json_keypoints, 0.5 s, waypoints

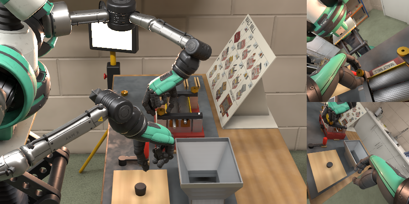R 415 -270 203, 0 0 -100, 82 57 0, 18, tips 15 31 124, 23 63 125, 6 64 125, -10 40 66, -21 39 60. L 452 70 149, 0 -2 -100, 100 8 0, 31, tips 15 -23 124, 23 -69 125, 6 -70 125, -10 -41 61, -22 -40 54. Base. Camera 386 -1152 858, 3 87 -49, 100 -4 0
{"right": {"points": [414.9, -269.9, 322.7, 399.0, -280.4, 202.8, 430.1, -259.0, 202.7], "thumb": [15.2, 30.8, 124.3], "index": [23.4, 63.4, 124.9], "middle": [5.7, 63.7, 125.0], "ring": [-10.1, 40.2, 65.9], "little": [-21.1, 38.8, 59.5]}, "left": {"points": [451.4, 72.3, 268.6, 477.5, 72.6, 148.7, 426.4, 68.3, 148.5], "thumb": [14.8, -23.1, 124.1], "index": [23.3, -68.9, 124.9], "middle": [6.1, -69.8, 125.2], "ring": [-9.9, -41.1, 61.2], "little": [-22.0, -40.4, 54.0]}, "base": [0.0, 0.0, 0.000]}

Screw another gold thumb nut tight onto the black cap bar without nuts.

{"right": {"points": [414.4, -269.7, 323.0, 398.3, -280.5, 203.0, 429.8, -258.8, 202.9], "thumb": [15.2, 31.3, 124.3], "middle": [6.3, 64.1, 125.1], "ring": [-10.2, 40.2, 66.0], "little": [-21.6, 38.7, 59.9]}, "left": {"points": [451.2, 72.7, 268.8, 466.0, 92.0, 148.5, 437.0, 49.6, 149.1], "thumb": [14.7, -23.2, 123.9], "index": [23.2, -68.8, 124.9], "middle": [5.7, -69.9, 125.2], "ring": [-9.9, -40.9, 65.7], "little": [-21.4, -39.6, 58.6]}, "base": [0.0, 0.1, 0.000]}
